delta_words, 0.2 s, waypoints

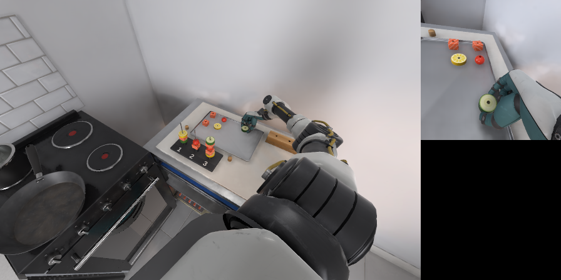R 197 655 629, -34 92 -18, -47 0 88, 25, tips 15 17 125, 15 70 125, 6 43 74, -10 40 67, -21 39 60. Base. Head -43 50. Camera 688, 0 77 63, 100 0 0

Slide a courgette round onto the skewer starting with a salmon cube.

R right 0 close 3t500501500i500498500m500500500r500500500l500500500 B500500500
